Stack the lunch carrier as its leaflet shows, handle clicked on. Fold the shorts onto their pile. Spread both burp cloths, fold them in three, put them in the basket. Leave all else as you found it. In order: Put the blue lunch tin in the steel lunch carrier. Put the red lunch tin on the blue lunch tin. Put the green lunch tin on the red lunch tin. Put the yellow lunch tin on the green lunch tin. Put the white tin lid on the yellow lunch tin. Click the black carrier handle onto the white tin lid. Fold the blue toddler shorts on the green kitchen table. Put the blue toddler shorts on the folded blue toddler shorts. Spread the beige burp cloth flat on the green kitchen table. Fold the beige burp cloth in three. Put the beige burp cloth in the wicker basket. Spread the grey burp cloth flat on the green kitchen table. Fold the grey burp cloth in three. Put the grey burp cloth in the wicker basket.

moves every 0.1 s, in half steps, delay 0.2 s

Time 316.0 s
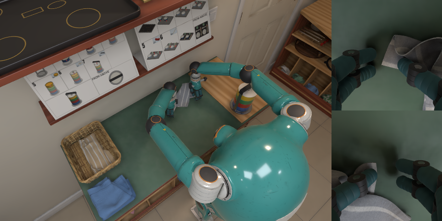C557 R541786463507599488551486415022t500480646i512519646m488519646e601707437 L501787432504600499516500599025t500522646i512480647m488479647e483708362

R502502500
R502492500502502500500t500499499i500502500m500502500
R502482500504504501500
R495478505507506505500t500498499
R488484511509508504500
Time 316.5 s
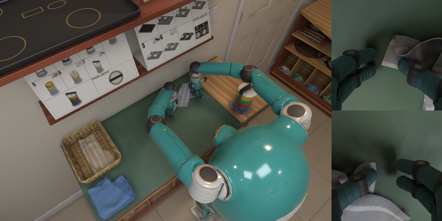C557 R542785463507599489550487414022t500480646i512519646m488519646e603706438 L501787432504600499516500599025t500522646i512480647m488479647e483708362

R483492514509510504500
R481500515507510505500
R487506513505508503500
R492510510505506503500
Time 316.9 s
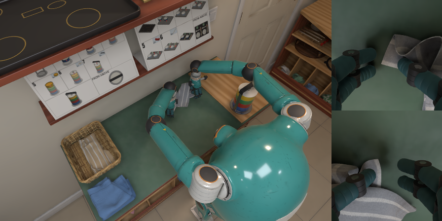C557 R539782466503600495545495411025t500478645i512520646m488521646e602705438 L501787432504600499516500599025t500522646i512480647m488479647e483708362

R495514505
R498516500
R500516498
R502516500
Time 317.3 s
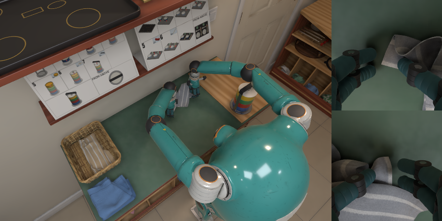C557 R537784468501600498542498409025t500478645i512520646m488521646e601706437 L501787432503600499516500599025t500522646i512480647m488479647e483708362

hold
R500504500
R500502500
hold
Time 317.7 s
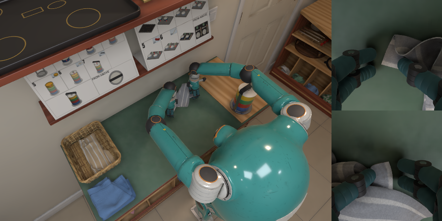C557 R537787467501600498542498409025t500478645i512520646m488521646e601708437 L501787432503600499516500599025t500522646i512480647m488479647e483708362

Rt500503500i500497500m500496500 Lt500495500i500504500m500505500
Rt500504500i500496500 Li500505500m500506500
Rm500496500 Lt500495500i500505500
Rt500504500i500496500m500496500 Lt500494500i500505500m500506500
Rt500504500i500496500m500496500 Lt500494500i500505500m500506500
Rt500504500i500496500m500496500 Lt500494500i500505500m500506500
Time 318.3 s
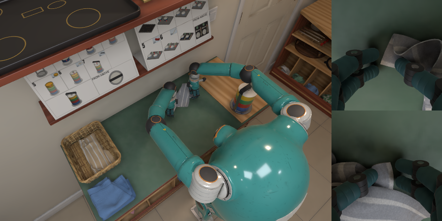C557 R537787468501600498542498409018t500481645i512517646m488517646e601708437 L501787432504600499516500599016t500517646i512484647m488485647e483708362

Rt500504500i500496500m500495500 Lt500494500i500505500m500506500
Rt500504500i500496500m500495500 Lt500494500i500505500m500506500
Rt500504500i500496500m500495500 Lt500494500i500505500m500506500
Rt500505500i500496500m500495500 Lt500494500i500506500m500506500
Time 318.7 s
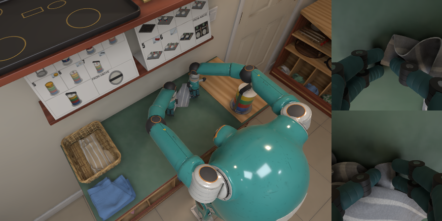C557 R537787468501600498542498409010t500485645i512513646m488512646e601708437 L501787432504600499516500599003t500511646i512490647m488491647e483708362

Rt500505500i500496500m500495500 Lt500494499i500506499m500506499
Rt500505500i500496500m500495500 Lt500494499i500506499
Rt500505500i500495500m500495500 Lt500493497i500505498m500506498
Rt500506500i500495500m500494500 Lt500481490i500514493m500514493
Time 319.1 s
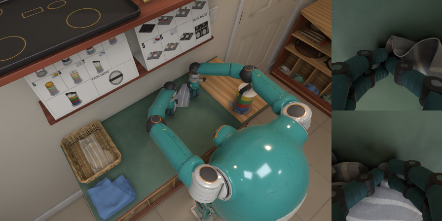C557 R537787467501600498542498409001t500489646i512509646m488507647e601708437 L501786432503600499516500599000t500506647i512494647m488497647e483708362

Rt500506499i500495500m500493499 Lt500472481i500522487m500523487
Rt500501499i500495500 Lt500470479i500523486m500525484
Rt500509496i500496498m500491496 Lt500473481m500523486
Rt500520489i500487493m500482490 Lt500475483i500520489
